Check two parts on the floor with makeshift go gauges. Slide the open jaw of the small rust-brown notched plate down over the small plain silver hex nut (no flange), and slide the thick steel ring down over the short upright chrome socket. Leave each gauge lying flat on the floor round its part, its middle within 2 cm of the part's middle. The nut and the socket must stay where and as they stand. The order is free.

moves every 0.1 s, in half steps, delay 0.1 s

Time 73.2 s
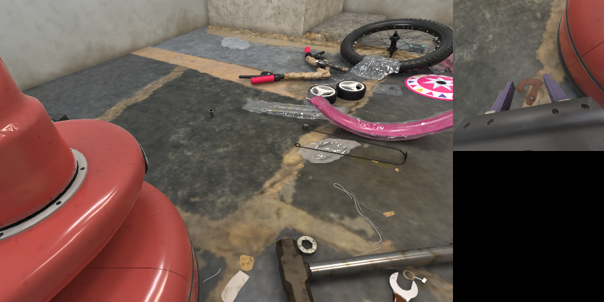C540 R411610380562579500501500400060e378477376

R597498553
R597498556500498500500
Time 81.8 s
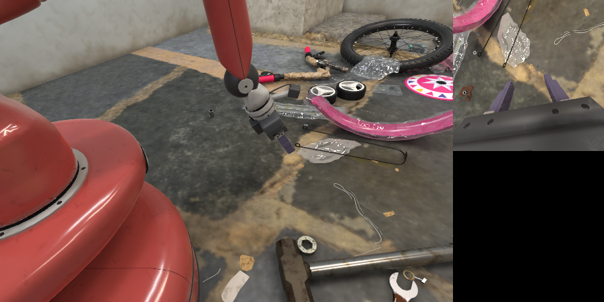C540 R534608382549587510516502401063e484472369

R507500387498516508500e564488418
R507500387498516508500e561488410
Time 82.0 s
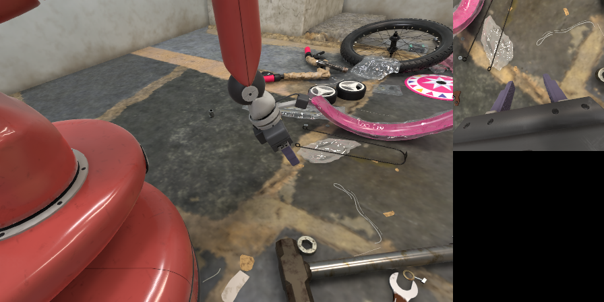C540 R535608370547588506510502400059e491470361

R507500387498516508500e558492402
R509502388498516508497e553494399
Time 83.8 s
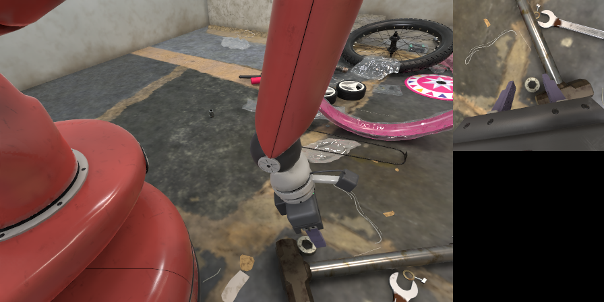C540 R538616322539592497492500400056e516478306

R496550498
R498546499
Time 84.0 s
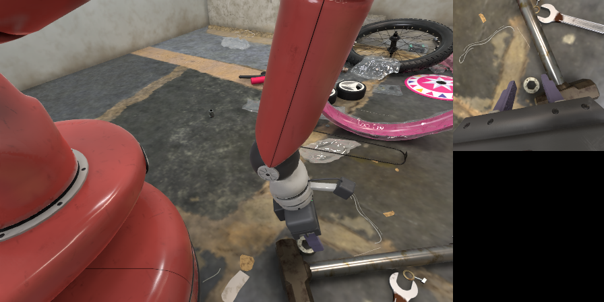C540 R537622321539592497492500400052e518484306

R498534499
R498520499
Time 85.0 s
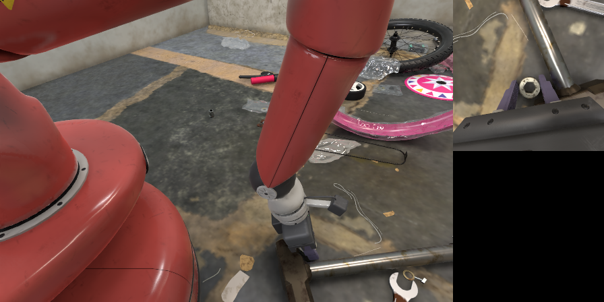C540 R537629321539592497492500400042e520490305

hold
hold
R500482500
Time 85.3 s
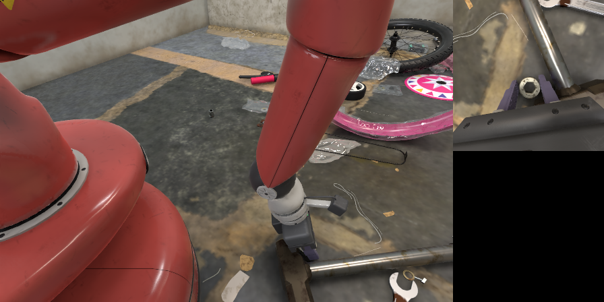C540 R537629321539592497492500400042e520490305

R500464500
R502434501
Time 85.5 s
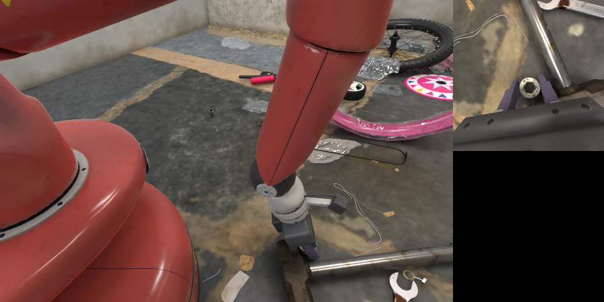C540 R537625321539592497492500400042e519486306

R497412505
R488406528
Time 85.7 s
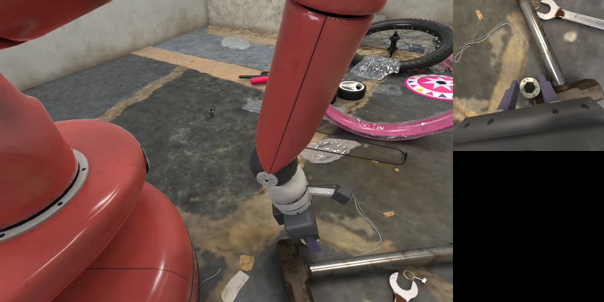C540 R537619321539592497492500400042e518482306

R478416552500498500500
R469442576500496500500
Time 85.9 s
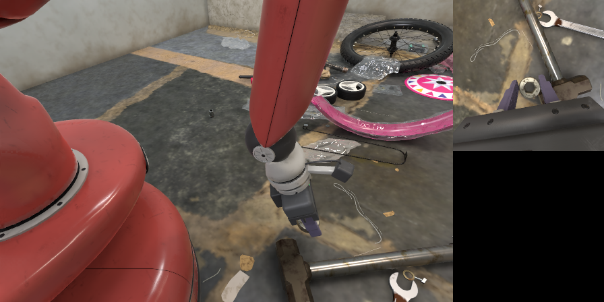C540 R535607327539592497492500400042e511467311

R461466590500492500500
R459482600500488500500
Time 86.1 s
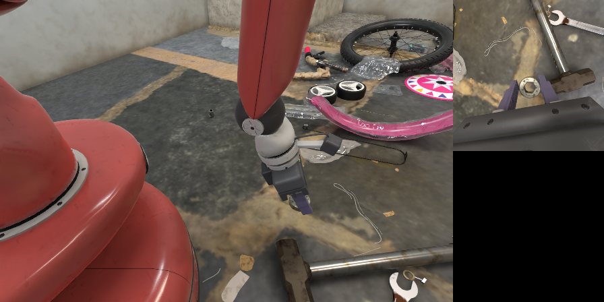C540 R531603337539592498495500400042e508464319

R460492603500486500500
R458498602500484500500
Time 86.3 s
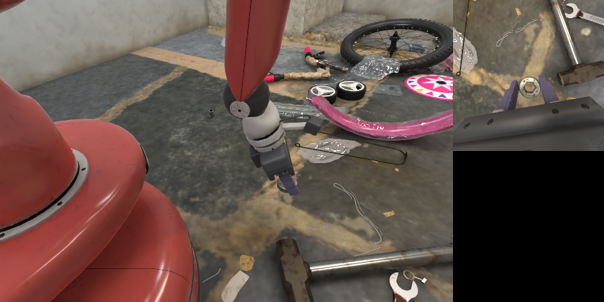C540 R526602348539592500500500400042e505463328

R458498602500484500500
R457498604500484500500
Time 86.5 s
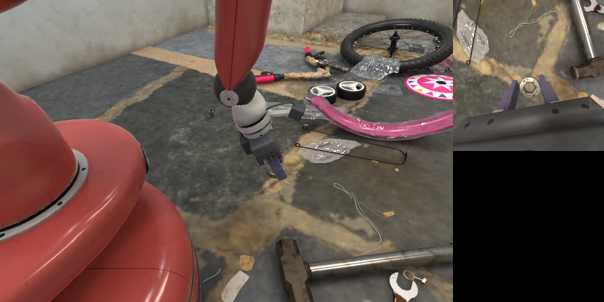C540 R522602360539592503506500400042e503464336

R457498604500484500500
R458498602500484500500
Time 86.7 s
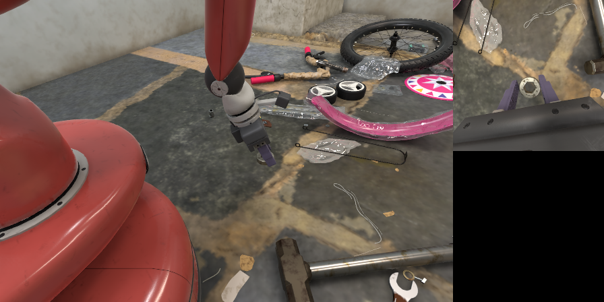C540 R517602371539592505513500401042e499464345

R458498602500484500500
R458498602502484501500
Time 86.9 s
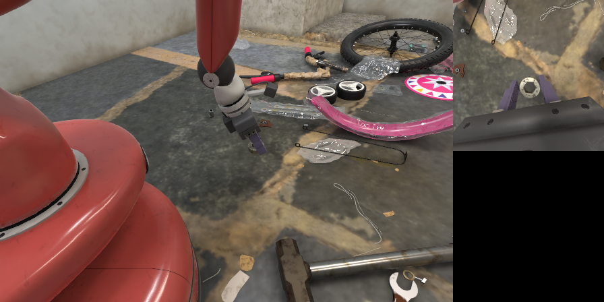C540 R512602382539592507519499402042e495465352

R458496602502484501500
R458496602500484500500
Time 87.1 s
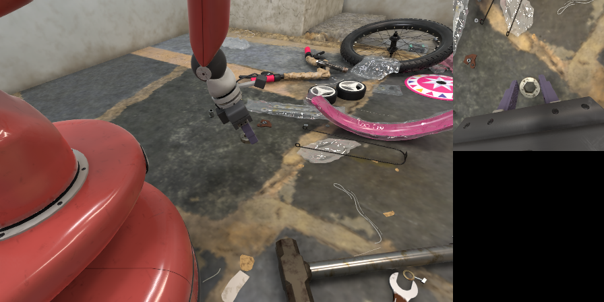C540 R508602393538592509524500403042e490466359

R458498602500484500500
R458498602503484499500
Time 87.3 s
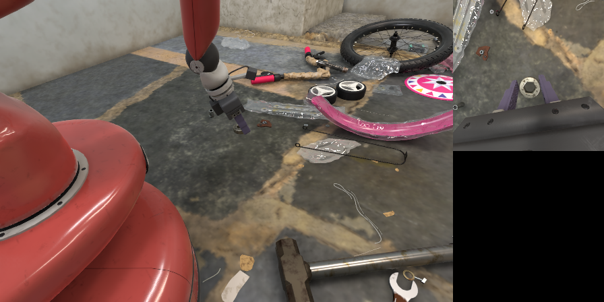C540 R504602402538592511529499404042e487466362

R458498602503484499500
R458496602500484500500
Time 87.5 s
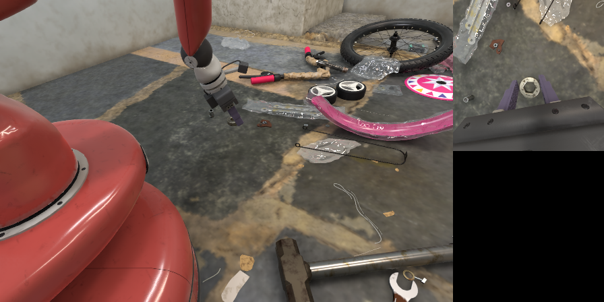C540 R500602413537592514534500406042e483468368

R458496602500484500500
R458496602502484501500
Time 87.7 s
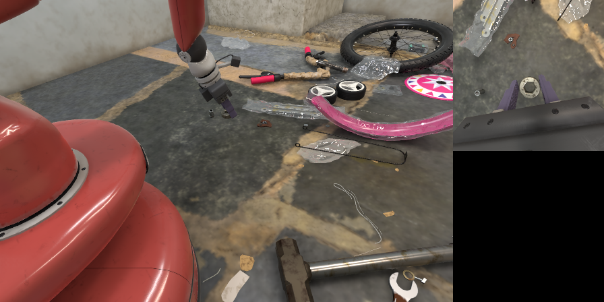C540 R495602424536592515540499408042e479470373

R458500602502484501500
R458504602500484500500
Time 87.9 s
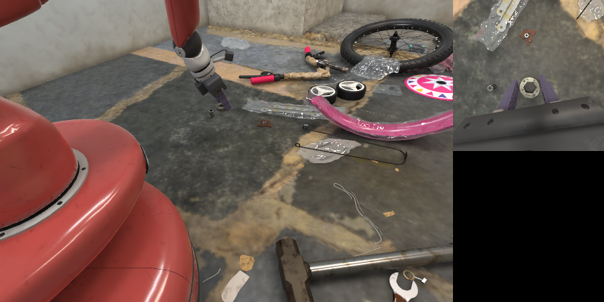C540 R490602436535592518546500411042e476474377

R459510600501486498500e485560535
R461522597503488499500
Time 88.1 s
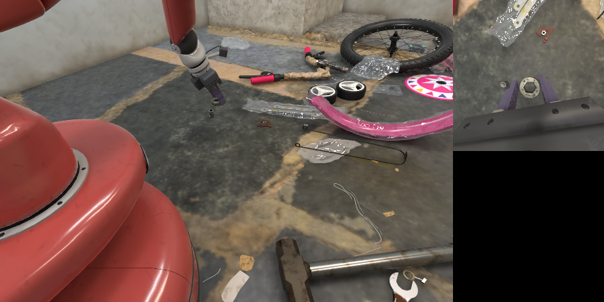C540 R485604450534592520552499414042e473482383

R464536589502488501500
R472550569
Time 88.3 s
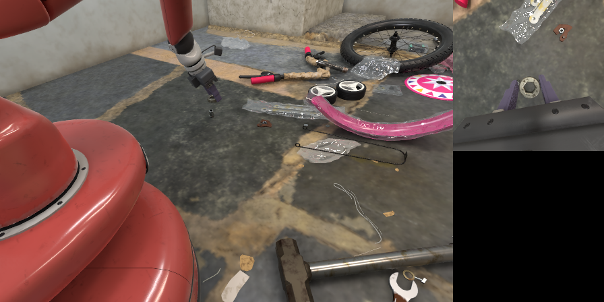C540 R481608460532592521555500417042e470491387

R482556545503496499500
R490548524
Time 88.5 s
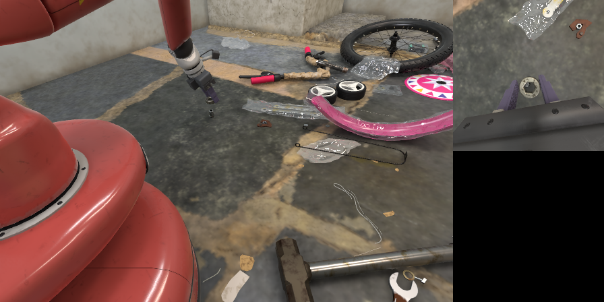C540 R478614465532592522556500417042e468499390

R497532510
R499516502
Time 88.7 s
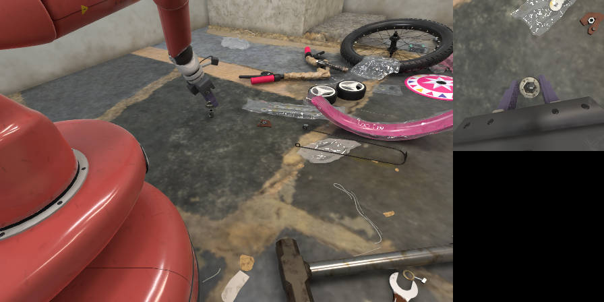C540 R478619466532592522557500418042e467503391

R501508498
hold
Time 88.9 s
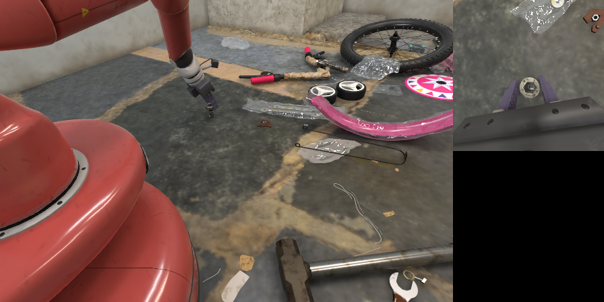C540 R478620466532592523557500418042e467504391

R501500498
hold
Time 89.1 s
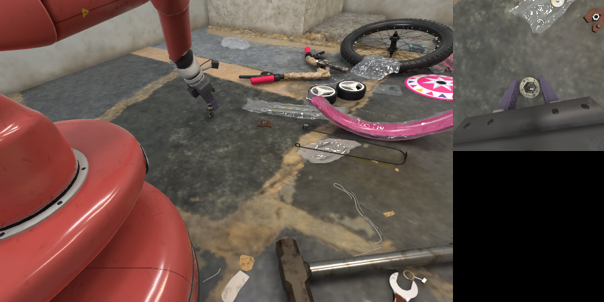C540 R478620466532592523557500418042e466504391

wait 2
R499500497
R498502495
R498502495
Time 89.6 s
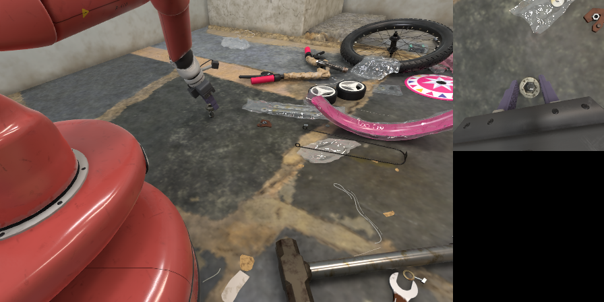C540 R478621466532592523557500418042e466505391

R499500497
R501500498
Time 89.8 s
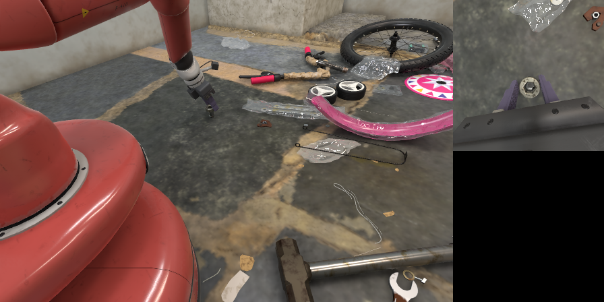C540 R478621465532592523557500418042e466505391

hold
hold
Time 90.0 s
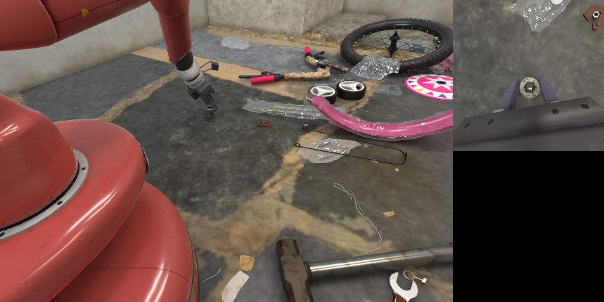C540 R478621465532592522557500418042e466505391

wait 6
R498500499
R498504499
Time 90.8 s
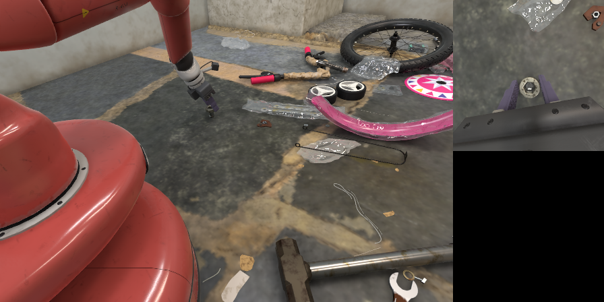C540 R478622465532592523557500418042e466505391

R500508500500506500500
R500508500500514500500
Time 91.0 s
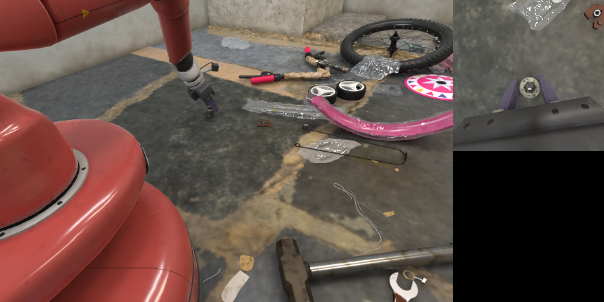C540 R478622465533592522556500417042e466505391

R499508497500516500500
R501506498500514500500
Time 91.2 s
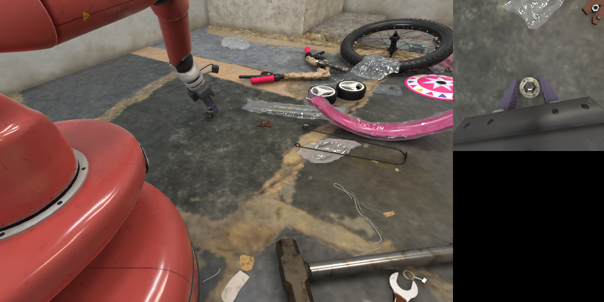C540 R478624465534592520551500414042e465507392

R501508498500510500500
R500508500
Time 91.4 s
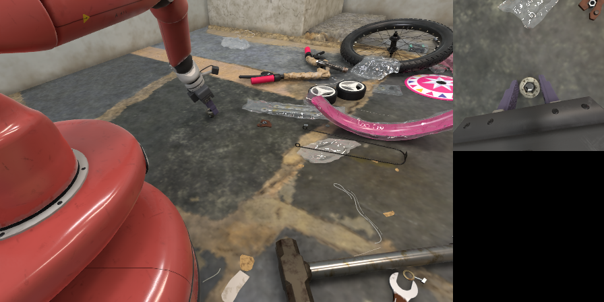C540 R478625465535592518546500411042e464509392

R500508500
R500508500
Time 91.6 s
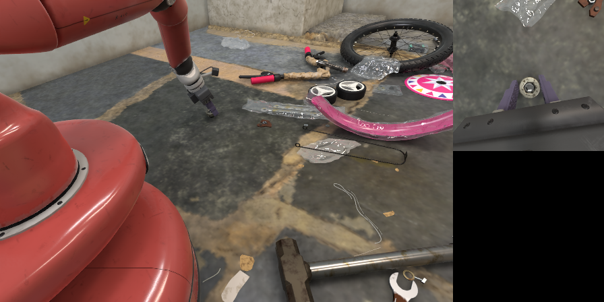C540 R478626465535592518546500411042e464511392

R500508500
R500508500
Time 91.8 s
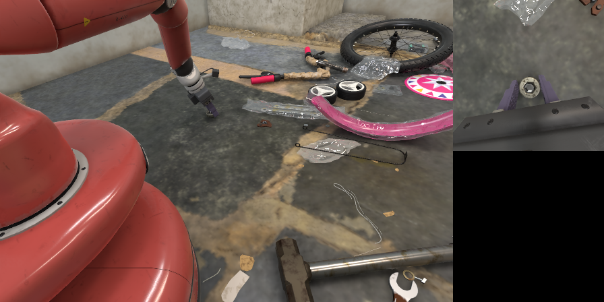C540 R478628465535592518546500411042e464512393

R501506498
R498504499
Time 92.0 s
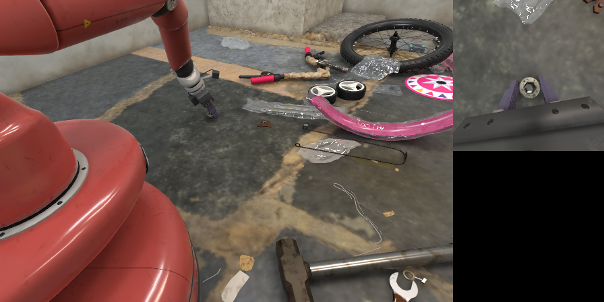C540 R478629465535592518546500411042e464513393

hold
R500498500
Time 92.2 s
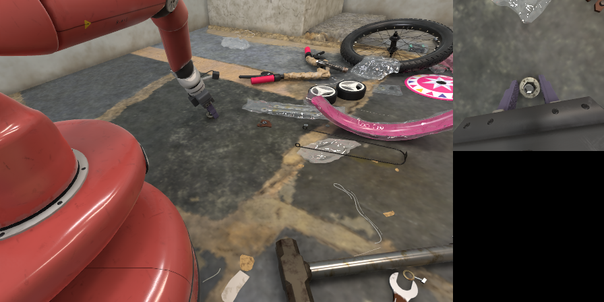C540 R478629465535592518546500411042e463513393

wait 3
R501498498500500500512
hold
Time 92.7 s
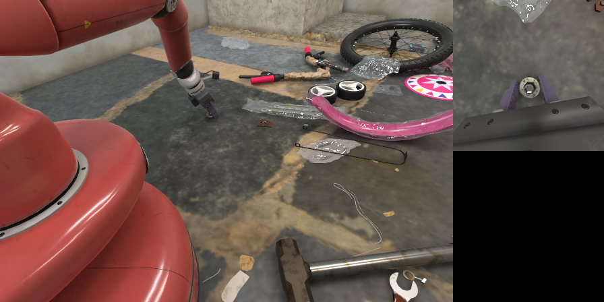C540 R478629465535592518546500411042e463513393

hold
hold
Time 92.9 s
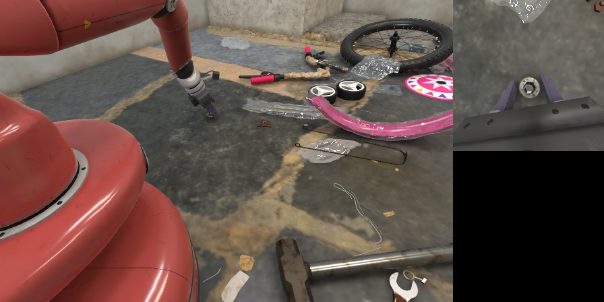C540 R478629465535592518546500411054e463513393

R500490500
R500476500
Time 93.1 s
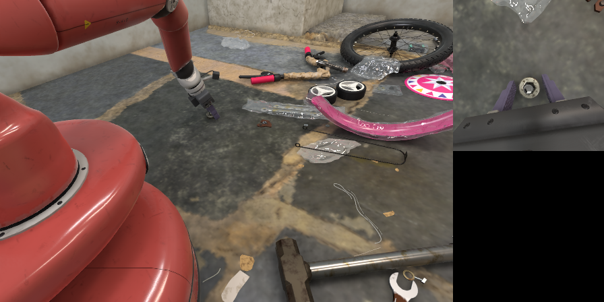C540 R478629465535592518546500411054e464513393

R496450498e511466496
R491424496
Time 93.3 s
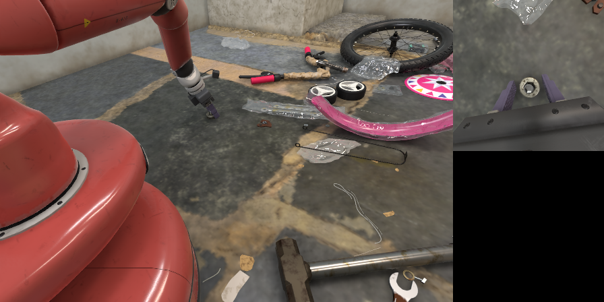C540 R478626465535592518546500411054e465508392

R480408490
R462406481
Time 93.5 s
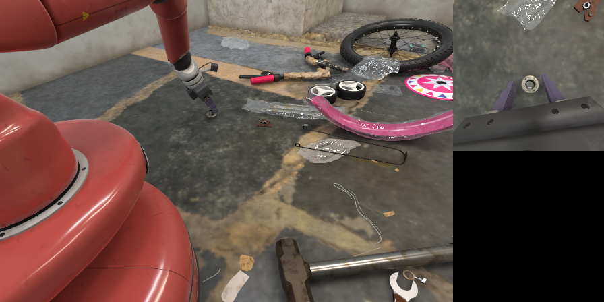C540 R477619465535592518546500411054e465504391

R454416475
R456432476
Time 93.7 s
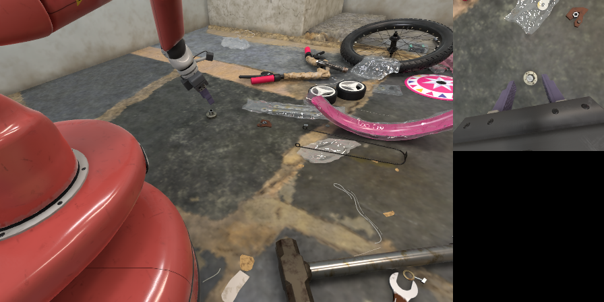C540 R473609463535592518546500411054e464494390

R466452483
R479472489
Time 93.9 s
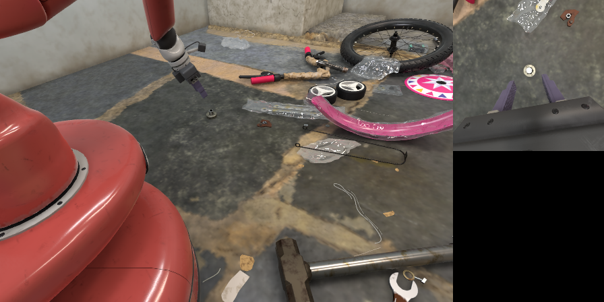C540 R469601460535592518546500411054e463486389

R489486495
R496494498
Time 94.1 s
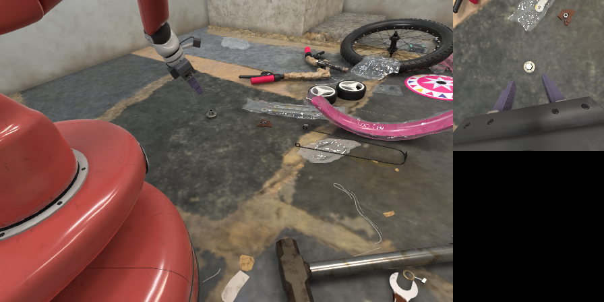C540 R466598459535592518546500411054e462483388

hold
hold
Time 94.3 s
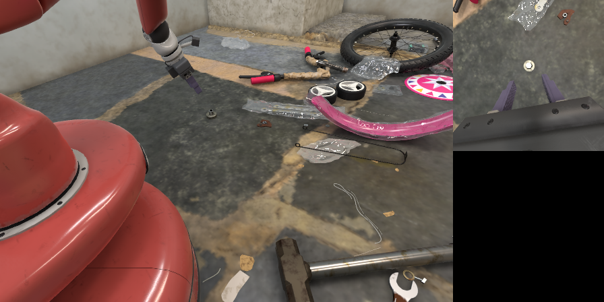C540 R466598459535592518546500411054e461482388

hold
hold
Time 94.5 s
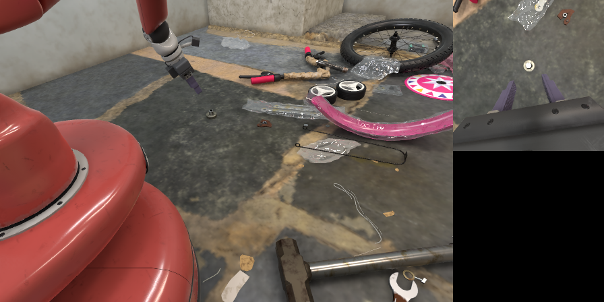C540 R466598459535592518546500411054e461482388

hold
hold
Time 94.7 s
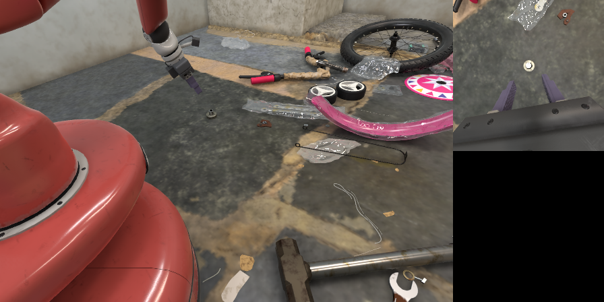C540 R466598459535592518546500411054e461482388

hold
hold
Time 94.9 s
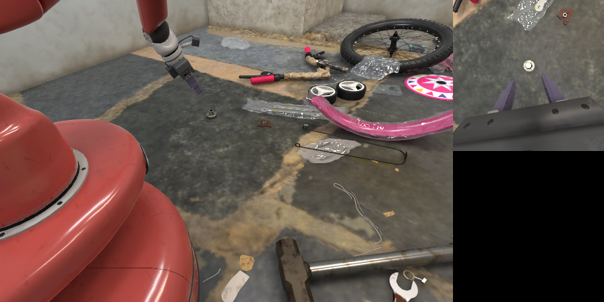C540 R466598459535592518546500411054e461482388

done
